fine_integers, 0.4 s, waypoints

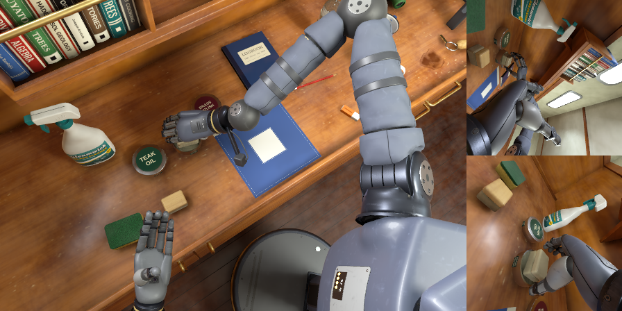R 516 -332 58, 32 -27 -91, 86 48 16, 87, tips 15 -5 125, 21 97 126, 3 97 126, -12 96 122, -28 96 107. L 482 -27 249, -21 -51 84, -39 83 41, 96, tips 15 12 123, 21 -106 124, 3 -106 125, -12 -107 122, -28 -105 102. Camera 364 0 868, 1 -35 -94, -98 -21 6
51647,-33152,5784,14172,23148,-979,8680,1469,-452,12468,2096,9738,12591,341,9718,12565,-1225,9561,12216,-2765,9577,10652,48200,-2720,24868,4941,-3134,3407,9600,1493,1224,12264,2085,-10599,12410,342,-10647,12537,-1223,-10723,12168,-2813,-10460,10208

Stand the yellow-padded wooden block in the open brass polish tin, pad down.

51657,-33148,6371,14047,23212,-942,9015,1485,-624,12452,2090,9953,12584,347,9918,12547,-1221,9916,12194,-2776,9962,10482,48201,-2723,24864,4947,-3132,3403,9600,1492,1296,12306,2075,-10646,12420,348,-10664,12534,-1230,-10719,12172,-2806,-10488,10218
